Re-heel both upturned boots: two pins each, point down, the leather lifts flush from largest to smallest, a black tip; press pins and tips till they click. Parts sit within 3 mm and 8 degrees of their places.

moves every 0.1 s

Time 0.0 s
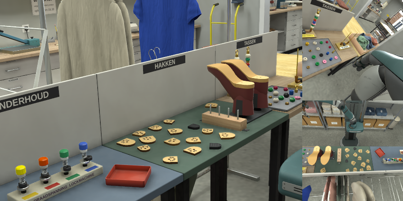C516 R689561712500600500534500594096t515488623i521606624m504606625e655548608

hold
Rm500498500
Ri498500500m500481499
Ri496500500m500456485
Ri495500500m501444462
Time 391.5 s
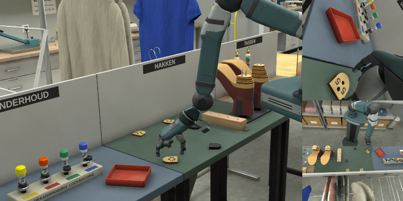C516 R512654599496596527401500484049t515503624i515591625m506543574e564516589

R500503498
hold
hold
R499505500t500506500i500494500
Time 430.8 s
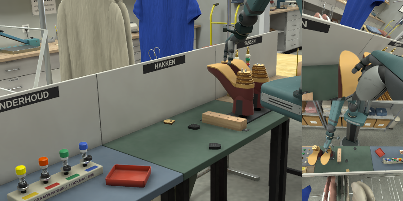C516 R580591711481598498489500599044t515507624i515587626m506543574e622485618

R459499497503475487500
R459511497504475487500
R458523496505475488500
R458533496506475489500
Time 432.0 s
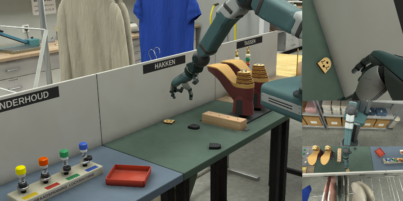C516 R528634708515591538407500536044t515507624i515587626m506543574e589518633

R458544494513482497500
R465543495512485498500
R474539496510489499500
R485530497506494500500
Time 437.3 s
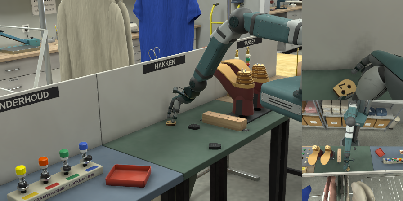C516 R516655704465593491474500597040t515509624i515585625m506543572e583540638

R497499499506479482500
R497499499507478483500
R497499499508478485500
R497499498509478486500
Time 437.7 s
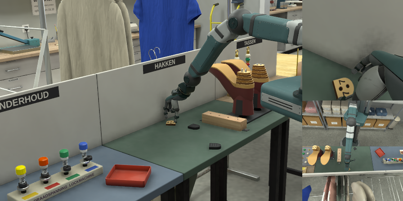C516 R516655704491599495444500583040t515509624i515585625m506543574e582541637

R497500498510477487500
R497500498511477488500
R498500497512477489500
R498500497513477490500
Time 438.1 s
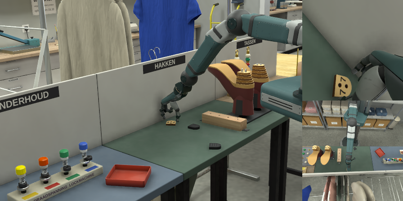C516 R516655703509599512419500559040t515509624i515585625m506543574e581542636

R499500497515478491500
R499501497516478492500
R500501496517479493500
R500501496518481494500
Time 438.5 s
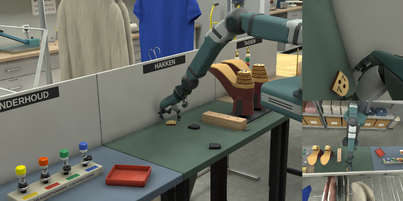C516 R516655703512591539405499530040t515509624i515585625m506543574e579540635

R501501497517484495500
R501501498514487496500
R500501498510492498500
R500501499506496499500
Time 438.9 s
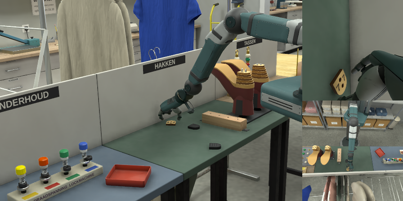C516 R516655703508582557401500514040t515509624i515585625m506543574e579540634

hold
hold
R501504498500500500500t500506501i500495500
R502508496
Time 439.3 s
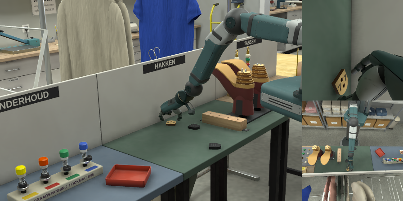C516 R516656702507581558401500513037t515511624i515583625m506543574e578540634

R502509497i500495500
R501507499t500503500i500495500
R500504499t500502500i500495500
Rt500503500i500495500
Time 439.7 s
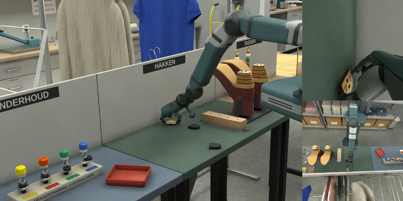C516 R516659702507581558401500513030t515515625i515576625m506543574e578542634

R500500500t500504500i499495500
Ri500495500
Rt501505500i500495500
Rt501503499i501497499
Rt501504499i501496499m500500498
Ri500496499m500500497
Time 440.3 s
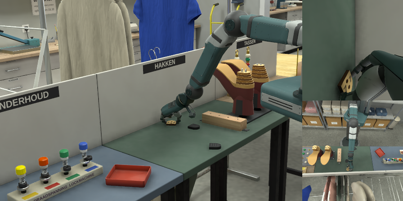C516 R516659702507581558401500513026t515517624i516573625m506543573e578542634

R500499500497502501500t500505500i500495500m500500497
R500499501493505501500m500500497
R499498503488510502500
R499498503484515504500
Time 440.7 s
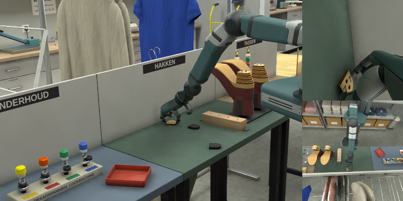C516 R516659702511588546403500524025t515518625i515573626m506543570e578542634

R500498503482518506500
R500498504482520506500
R500499504483521508500
R501499504485522509500
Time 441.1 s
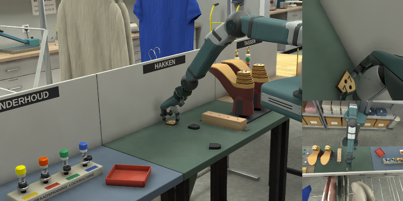C516 R516658702510598518415499552025t514518625i515573626m506543569e580543636

R501500503486523510500
R502500502487523511500
R502500502488523511500
R503500502489523512500
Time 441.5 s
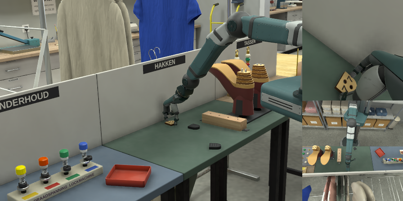C516 R516658703497600497438500578025t514518625i515573626m506543569e581544637

R503500502490523514500
R503500502491523515500
R504501501493522516500
R504501500494521517500t501505499m500501499
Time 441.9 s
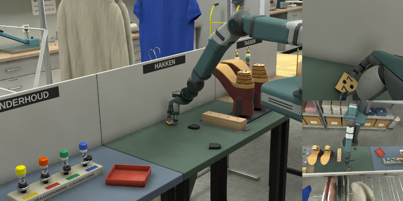C516 R517658703471595491467500595025t514518625i515573626m506543569e582543638

R504501499495520519500
R504502499495519520500
R504503499496518521500
R504503499498517522500
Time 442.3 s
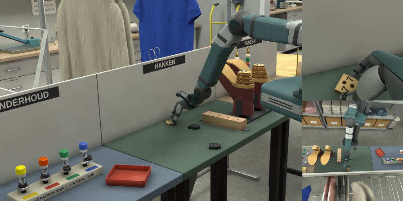C516 R517658703442582497495500600025t515518624i515573626m506544568e583543639

R504503498500515524500
R503504498501513524500
R503505499502510522500
R502504499502507518500
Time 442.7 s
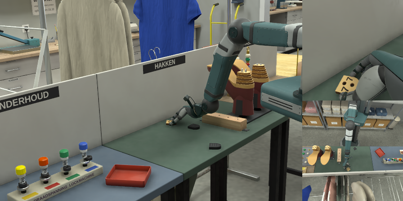C516 R518659703419558510513500599025t515518624i515573626m506544568e583550640

R501503499501504513500
R500502499501502508500
R500501500
hold
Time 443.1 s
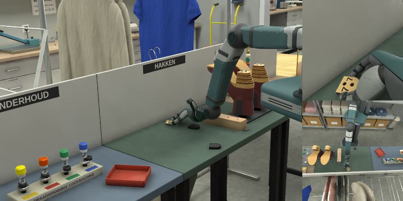C516 R518659702414550514516500599026t515518624i515573626m506544568e583555640

R501500500500500500500
hold
Rt500503500i500496499
Rt500501500i500499500
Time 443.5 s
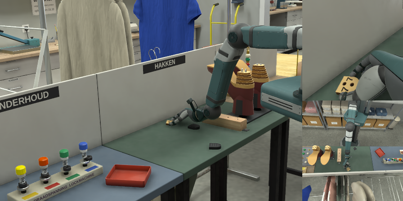C516 R518659702414550514516500599026t515518624i515573626m506544568e583555640

R499500500t500499500i500501500
R498500501t500497500i500504500
R496500501t500495500i500505500
Rt500494500i500507500m500500503
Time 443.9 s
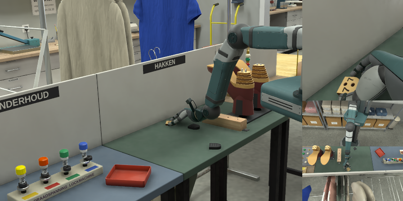C516 R517659703414550513516500599032t515514625i515577626m506544568e582555640

Rt500498500i500505500m500499504
Ri500502500m500499504
Rm500500503
Rt500506500i500495500m500500502
R499501500
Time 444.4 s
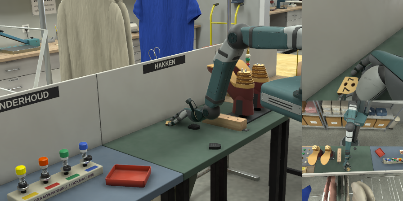C516 R517659703414550513516500599033t515514624i515580626m506544573e582555640

Ri500494500m500500501
R499501500500500500500t500504500i500493500
Rt500504500i500493500
Rt500500499i500497499
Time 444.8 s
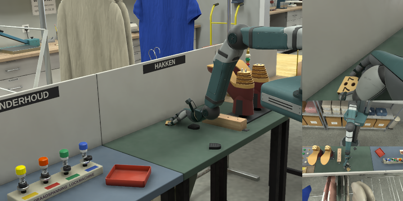C516 R516659703414550513515500599026t515518625i515574626m506543574e582556639

Rt500504499i500494498m500500498
Rm500500497
Rt500506500
Rt500505500m500500497
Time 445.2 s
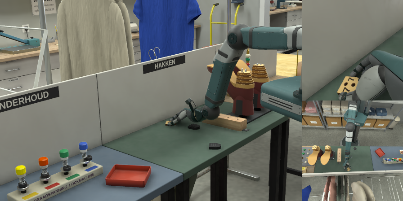C516 R516660703414550513515500599026t515517624i515572625m506543572e582556639

Rm500500497
Rm500500497
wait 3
R500500500
R500499500
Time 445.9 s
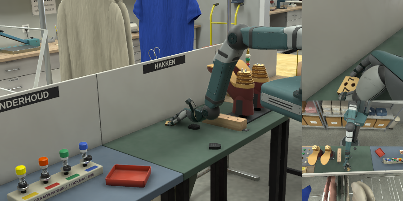C516 R516659703414550513515500599025t516518625i515573625m506543568e582556639

R500497500
R501488500
R503478501
R511466501500501500500
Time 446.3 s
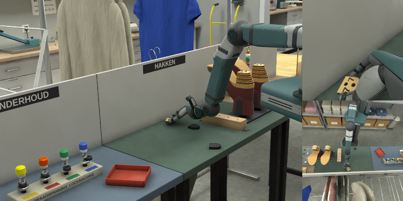C516 R517655703414550513516500599025t515518625i515572625m506543568e583551639

R520456502500503500500t499506499i501496500m500501499
R529452503500504500500
R534452503500505500500
R536452503500505500500
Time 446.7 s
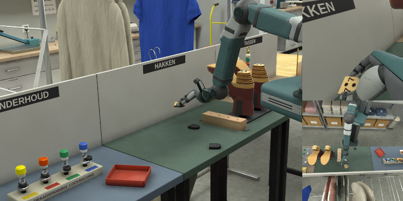C516 R529635704415550518521500598025t514519624i515573625m506544567e589530639

R537451503500505500500
R537451503500506500500
R537452504500506500500
R537451504500506500500t501504499i500495499
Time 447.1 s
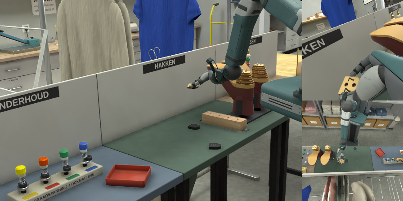C516 R545614706417550526530500595025t514519624i515573625m506544567e600509635

R538452504500506500500
R542457504500507500500
R546464505500508500500
R552475506500509500500
